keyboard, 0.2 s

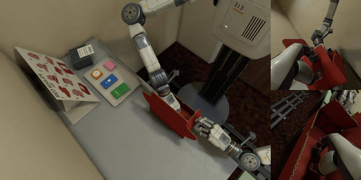R 117 887 343, -5 100 -5, 62 -1 -79, 25, tips 15 25 124, 23 66 125, 6 64 124, -10 42 59, -22 41 54. L 236 823 244, -60 60 54, 44 80 -40, 28, tips 16 -31 121, 23 -75 124, 6 -74 123, -10 -40 63, -21 -39 57. Base. Camera 1725, -7 88 47, 100 8 0

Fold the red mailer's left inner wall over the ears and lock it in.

R> x15 L> a5 f1 w6 k1 e1 l1 z20 thumb -2 28 7 index 1 -10 2 middle 0 -10 3 ring 0 0 2 little -1 0 2
